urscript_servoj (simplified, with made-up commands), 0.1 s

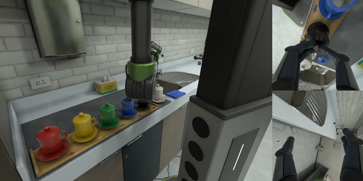R joints 34 -15 132 0 -98 0, 426 -456 253, 70 -48 -52, 43 -30 85, 126, tips 0 -75 146, 12 74 147, -12 74 147. L joints -36 -7 119 -38 -100 -112, 386 71 169, -3 -3 -100, 74 67 -4, 10, tips 0 13 144, 12 -15 146, -12 -12 146. Torso joints 799. Base. Camera -343 418 482, 85 -35 -39, -39 -92 -1
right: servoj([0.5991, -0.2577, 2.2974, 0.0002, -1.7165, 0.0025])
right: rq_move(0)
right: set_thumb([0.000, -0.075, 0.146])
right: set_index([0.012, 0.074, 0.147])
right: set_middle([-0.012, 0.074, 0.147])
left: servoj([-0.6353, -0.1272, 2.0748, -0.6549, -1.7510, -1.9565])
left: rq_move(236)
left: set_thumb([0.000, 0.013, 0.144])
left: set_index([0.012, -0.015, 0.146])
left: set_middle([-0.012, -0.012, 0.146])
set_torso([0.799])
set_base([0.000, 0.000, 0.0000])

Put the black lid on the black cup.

left: servoj([-0.6339, -0.1320, 2.0629, -0.6522, -1.7371, -1.9469])
left: rq_move(255)
left: set_thumb([0.000, 0.003, 0.140])
left: set_index([0.012, -0.004, 0.142])
left: set_middle([-0.012, -0.004, 0.142])
set_base([0.000, 0.000, -0.0003])
